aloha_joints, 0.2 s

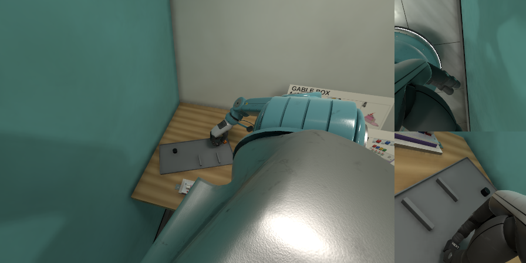R joints -13 63 -9 58 -55 55 75, 265 -559 37, 0 -1 -100, 67 74 -1, 4, tips 15 34 124, 15 60 126, 7 44 68. L joints -36 35 -19 98 45 -12 146, 221 240 -21, 80 -56 -24, 21 -11 97, 96, tips 15 12 123, 21 -106 124, 4 -106 125. Torso joints 421. Base. Head -58 48. Camera 77 -67 696, 36 -57 -74, -85 -53 0
[-0.628, 0.610, -0.335, 1.710, 0.790, -0.214, 2.556, 1.00, 0.015, 0.012, 0.123, 0.021, -0.106, 0.124, 0.004, -0.106, 0.125, -0.235, 1.106, -0.160, 1.018, -0.962, 0.963, 1.313, 0.04, 0.015, 0.034, 0.124, 0.015, 0.060, 0.126, 0.007, 0.044, 0.068, 0.421, 0.000, 0.000, 0.000, -1.012, 0.836]

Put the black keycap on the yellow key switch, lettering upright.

[-0.630, 0.610, -0.332, 1.713, 0.789, -0.217, 2.557, 1.00, 0.015, 0.012, 0.123, 0.021, -0.106, 0.124, 0.004, -0.106, 0.125, -0.579, 1.162, 0.017, 1.328, -0.900, 0.653, 1.558, 0.00, 0.016, 0.041, 0.122, 0.016, 0.053, 0.123, 0.007, 0.044, 0.067, 0.420, 0.000, 0.000, 0.000, -1.009, 0.836]
